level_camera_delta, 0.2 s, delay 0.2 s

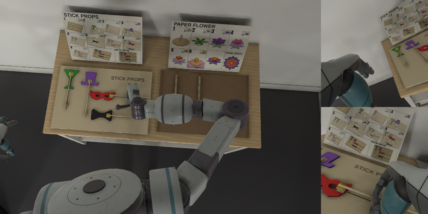R -161 1470 420, -29 96 2, 9 0 100, 0, tips 24 47 134, 27 67 136, 8 55 86. L -657 1232 156, 0 100 0, 13 0 -99, 119, tips 21 14 152, 30 -130 154, 6 -130 154. Base. Camera 1504, 1 97 24, 100 -1 0

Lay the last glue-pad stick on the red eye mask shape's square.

R501503501500500500500t501503499i500498499m500500500 L500500500 B500500500
